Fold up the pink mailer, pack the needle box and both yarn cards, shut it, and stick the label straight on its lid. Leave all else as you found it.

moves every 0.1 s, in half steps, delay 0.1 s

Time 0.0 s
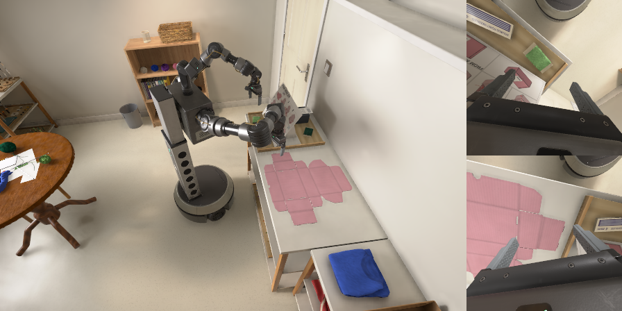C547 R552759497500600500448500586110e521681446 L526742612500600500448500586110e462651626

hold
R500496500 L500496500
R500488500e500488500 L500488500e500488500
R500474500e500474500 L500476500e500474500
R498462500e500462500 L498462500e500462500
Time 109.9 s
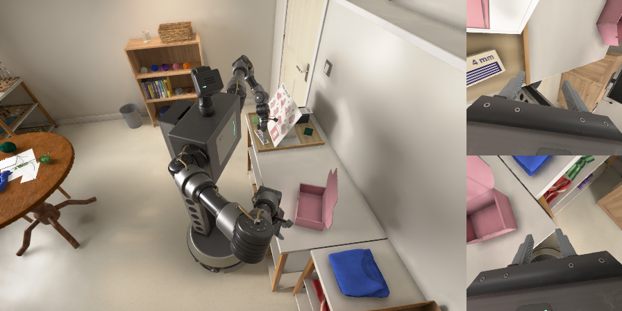C547 R543749356543590493464511407045e505653309 L538766526508580440497440420075e504666597

L486512639529424511500e394464494
L490512642531422515500e425470491
L492510644530422517500e449472491
L494508646530424519500e476472494
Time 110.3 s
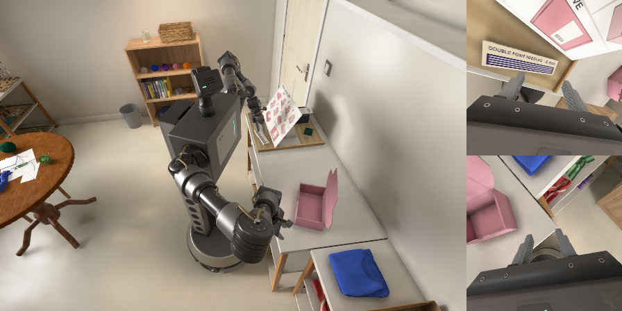C547 R543749356543590493464511407045e505653309 L535768555526591468546459421075e481658596

L496504648528426521500e502476496
L496498648528428525500e526476501
L494492646530430527500e546480502
L495504630526432525500
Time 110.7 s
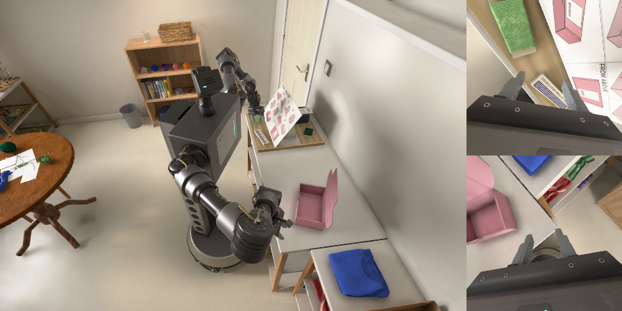C547 R543749356543590493464510407045e505653309 L533768586519598500586483451075e479652595

L494522604520438520500
L497526572513454515500
L498518540507474509500
L501508514504488504500
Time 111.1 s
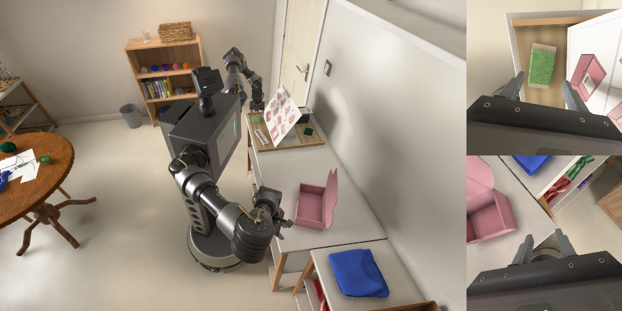C547 R543749356543590493464510407045e505653309 L531771605503599516599499486075e490653596

hold
L500500498
hold
hold
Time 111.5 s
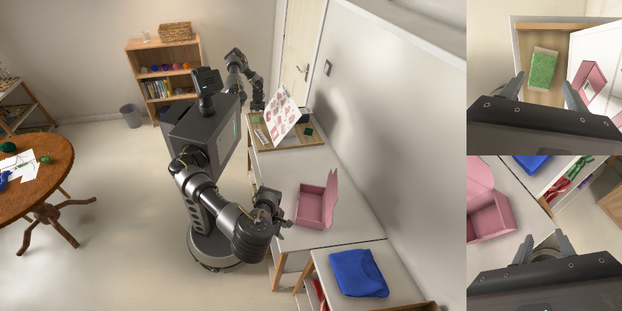C547 R543749356543590493464510407045e505653309 L531772606502599517599500489075e493654596

hold
hold
L502500498
L504500498
hold
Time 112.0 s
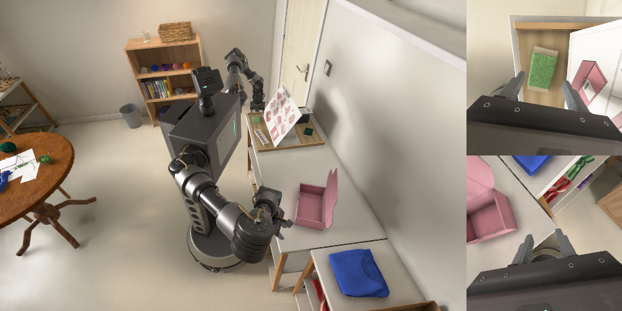C547 R543749356543590493464510407045e505653309 L532772606502599517599500489075e493654596

hold
hold
L492528499500494500500
L486554499502490500500
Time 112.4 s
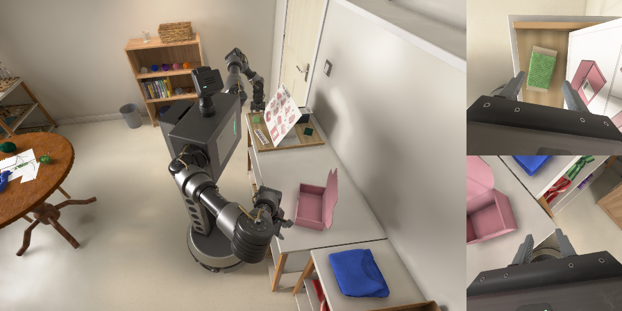C547 R543749356543590493464510407045e505653309 L532772606502599517599500489075e493654596

L490558499502492500500
L498544500e520528502
L498526500
L498512500
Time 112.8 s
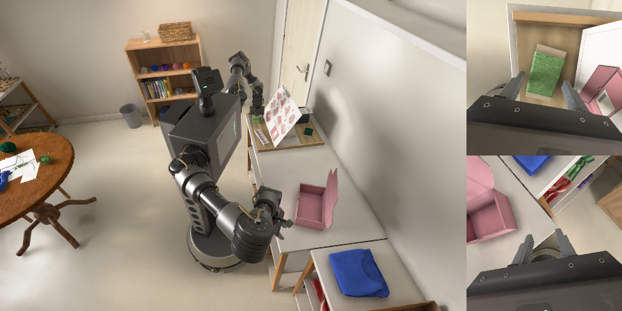C547 R543749356543590493464510407045e505653309 L530783606501598518600501494075e499660597

L498504500
hold
hold
L500500500498500500471
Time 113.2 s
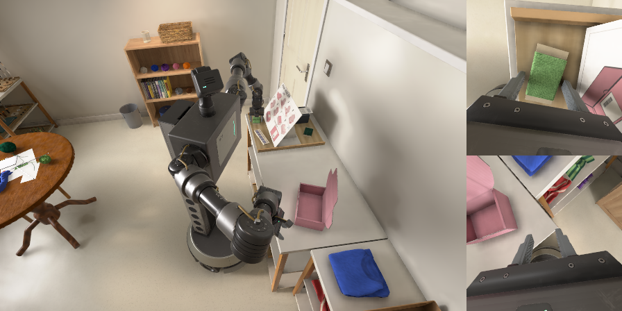C547 R543749356543590493464510407045e505653309 L530784606501598518600500494075e499661597

hold
hold
hold
hold
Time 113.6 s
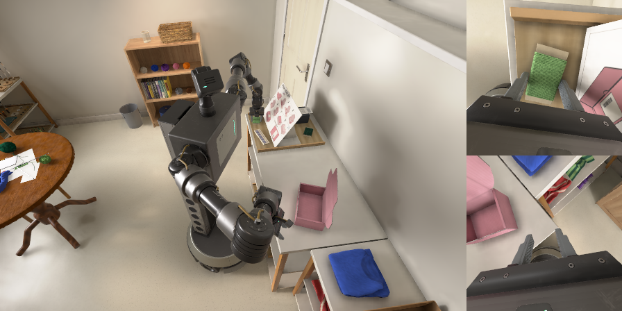C547 R543749356543590493464510407045e505653309 L530784606501599517600500494059e499661597

hold
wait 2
L500480498
L501458492500500498500
L502440458495502493500
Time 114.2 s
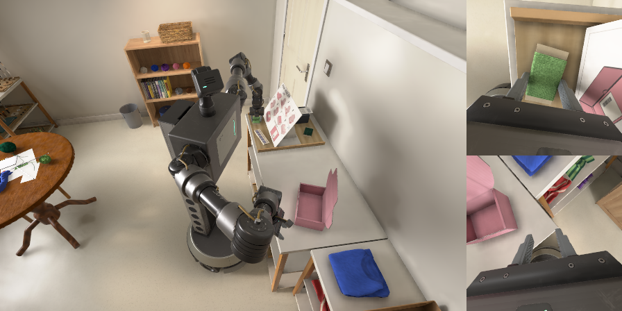C547 R543749356543590493464510407045e505653309 L530783606501599517600500494059e498660597

L502436416487504491500
L501448382482502502500e486476497
L499472365480500518500e540502500
L502490358479498530500e584522500
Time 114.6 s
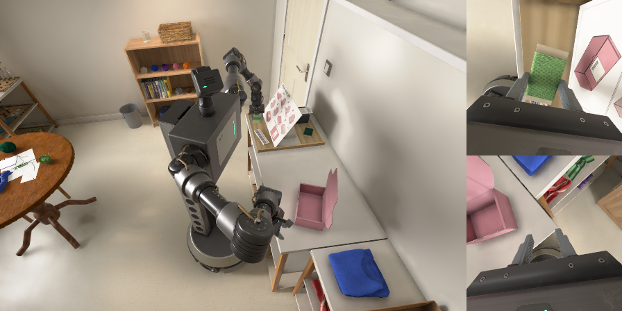C547 R543749356543590493464510407045e505653309 L530771591504599510600497493059e491653596

L504496358481496534500e605538496
L504498360480494536500e614552489
L502496359482496536500
L506494356482500536500
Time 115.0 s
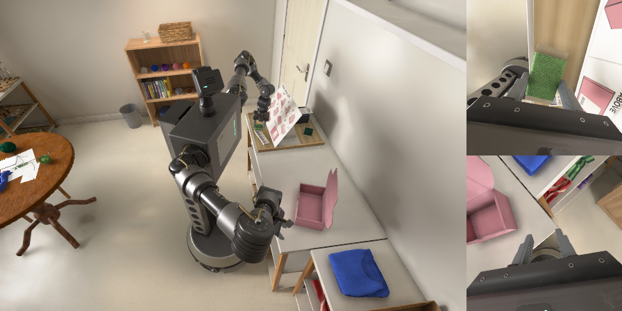C547 R543750356543590493464510407045e505653309 L531769562483598496598517494059e510660595

L512494358485506535500
L519492361487514529500
L525492366492520521500
L529492370495528512500
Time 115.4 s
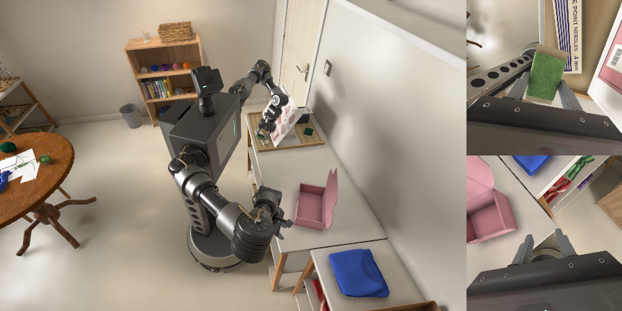C547 R543749356543590493464510407045e505653309 L533768533460591487591539487059e536673587

L533490371496534504500e631540390
L536492375496542498500e633514368
L544492378499548492500e631484348
L546492382499552486500e617464332
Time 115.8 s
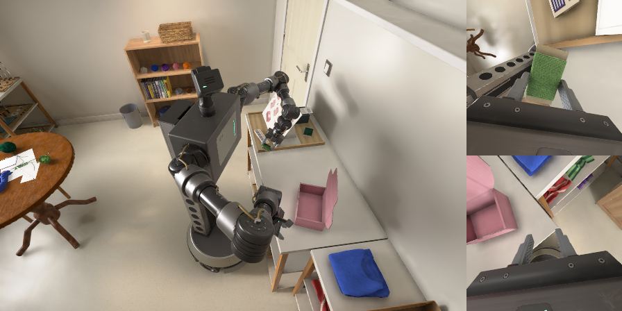C547 R543749356543590493464510407045e505653309 L540766507454589495584542465059e564681564

L548492382498556478500e598452319
L549494384495560471500e572456322
L551494384493560467500e549452324
L555494385492564463500e530456332
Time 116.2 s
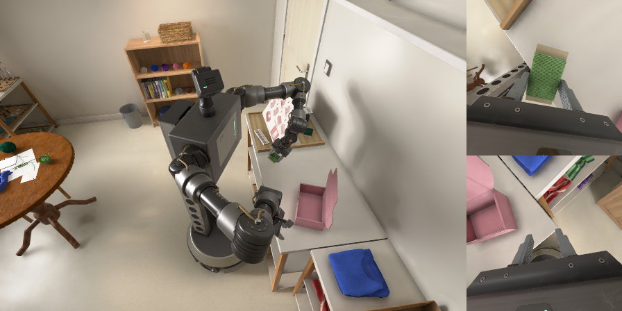C547 R543750356543590493464510407045e505653309 L550765482468594511568531434058e584673528

Re500502500 L556496383490566461500e511466342
L554494381490564463500e498468357
L554494381492562463500e485462360
L556492379493560465500e480466377
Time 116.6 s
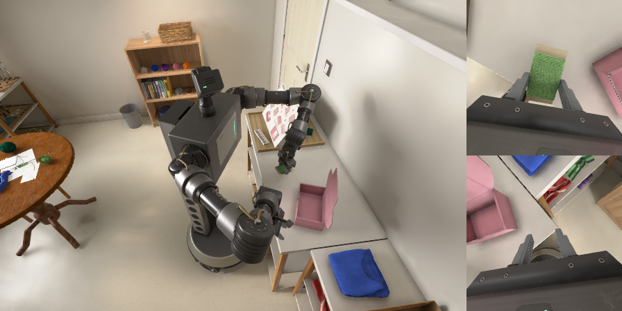C547 R543749356543590493464510407045e505653309 L562764458499599512536512407058e588665495

L556490377493556471500e476476399
L553488372494548483500
L551488372497542494500
L551484372498534504500e481506448
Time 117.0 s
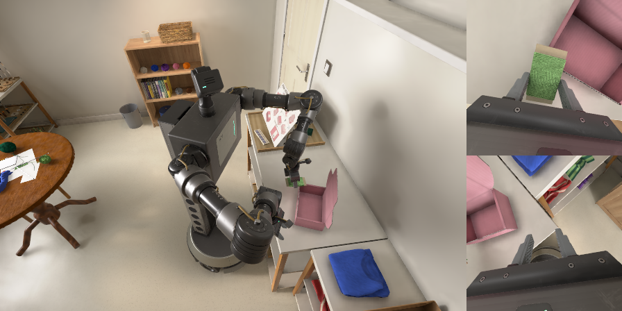C547 R543750356543590493464510407045e505653309 L573762432522598504499504400058e583660472

L548490374497528510500
L546512378495522510500
L539536387493518505500
L525558432496510502500
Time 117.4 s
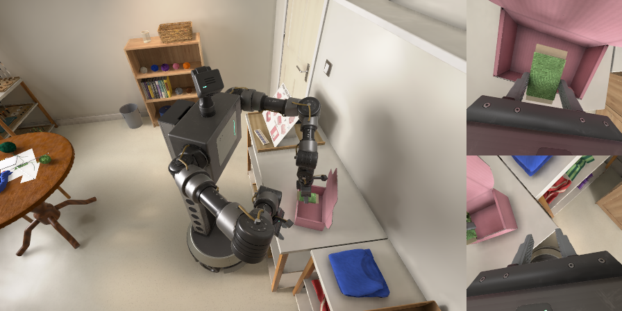C547 R543749356543590493464510407045e505653309 L583761406518598498477502403058e577662459

L515572473
L508582499
L506580505
L502566504
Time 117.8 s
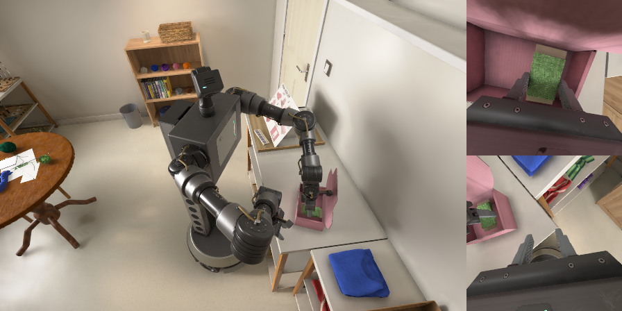C547 R543750355543590493464511407045e505653309 L586772396517598496472501404058e573674451

L500548502e494546501
L500530502e496534502
L500516502
hold
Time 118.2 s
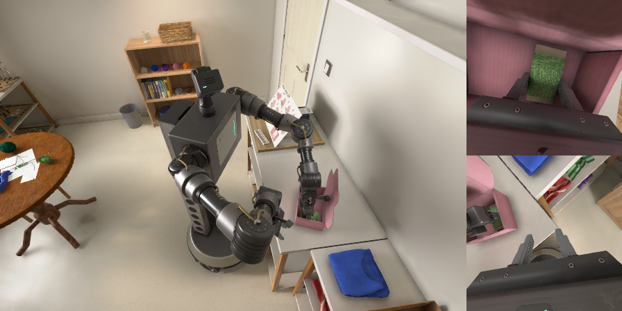C547 R543749356543590493464511407045e505653309 L587785396518598495473500404058e571683451

hold
hold
L500508504501500506510
hold
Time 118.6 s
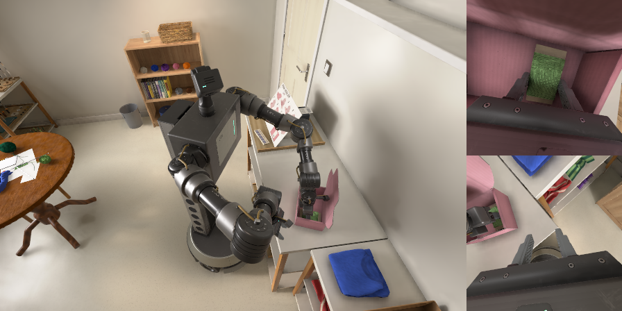C547 R543749356543590493464510407045e505653309 L587785396519598495473500404058e571683451

hold
hold
L500492500
L498478500500500500500
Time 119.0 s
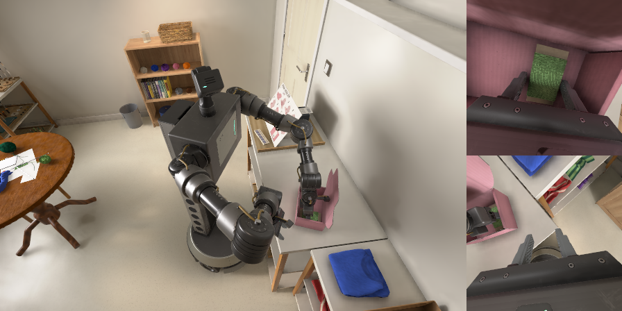C547 R543750356543590493464510407045e505653309 L587786397517598495473500404068e571684451

L498444502
L496396502
L499382528498496498500
L507404577497486492500
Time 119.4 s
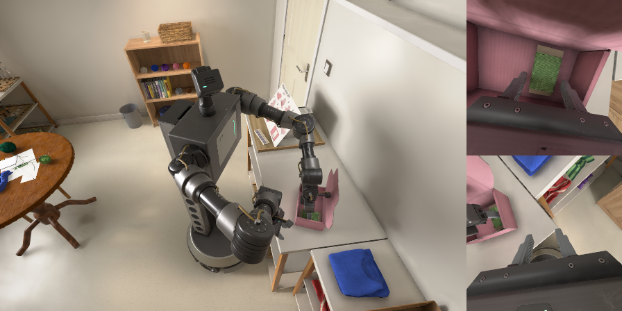C547 R543749356543590493464510407045e505653309 L587775397517598495473500404068e574676453

L517444618495478487500
L529474635493470485500e545474615
L537494640493466489500e537486616
L539504638495466493500e529496617
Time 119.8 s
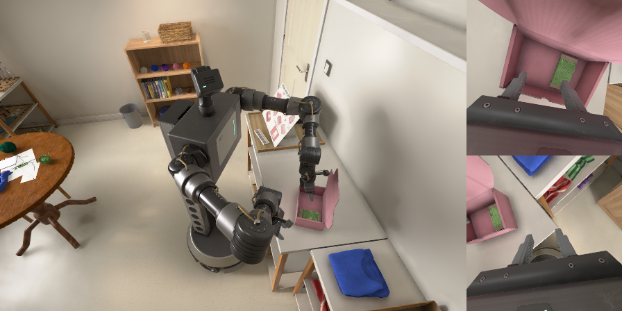C547 R543749356543590493464511407045e505653308 L590761417526596495487498401068e583665473

L539506638496468498500e520496625
L541504639500468504500
L541506639503468510507
L543508639507468515500
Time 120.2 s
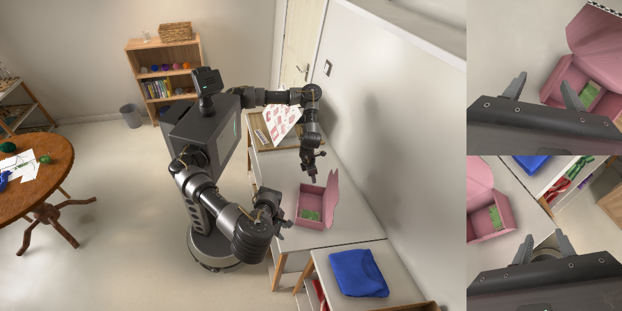C547 R543749356543590493464511407045e505653309 L598761446529596498510495401068e588664498

L543506637508468517500
L543506637508466517500e488494585
L543506633508464519500
L545506635510462519500
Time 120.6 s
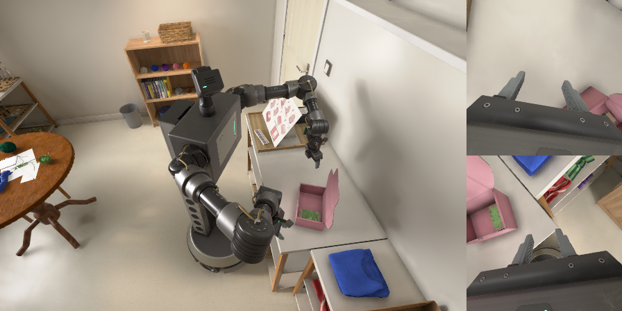C547 R543749356543590493464510407045e505653309 L607763474517598508533502406075e586664520

L543506635508460517500
L543506633509458515500
L541506633509458513500
L537504632507460511500
